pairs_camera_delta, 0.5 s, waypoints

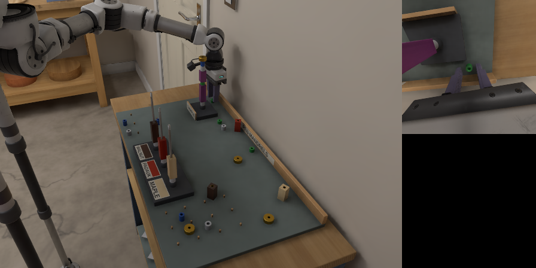R 46 -143 1309, 0 81 58, -45 -52 72, 32. Base. Camera 685, 0 -81 -58

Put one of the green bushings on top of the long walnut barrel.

position x=-1 y=+10 z=+6 rotation rx=+0.0 ry=+0.2 rz=-0.4
